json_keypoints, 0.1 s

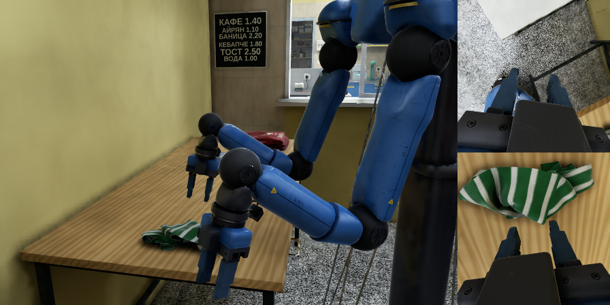R 527 -158 947, 21 4 -98, 95 -25 19, 45. L 499 328 954, 25 7 -97, 56 -83 8, 44. Base. Camera 507 938 1359, -7 -97 -25, -100 8 -2
{"right": {"points": [501.9, -163.4, 1064.3, 495.7, -150.3, 940.9, 557.4, -166.3, 953.1]}, "left": {"points": [468.5, 319.9, 1070.2, 516.4, 301.8, 957.1, 480.7, 354.8, 951.6]}, "base": [0.0, 0.0, 0.000]}

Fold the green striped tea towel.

{"right": {"points": [518.2, -155.6, 1062.6, 508.3, -148.0, 939.0, 571.8, -154.3, 950.5]}, "left": {"points": [468.3, 320.1, 1070.2, 516.2, 301.9, 957.1, 480.5, 355.0, 951.6]}, "base": [-0.1, 0.4, 0.000]}
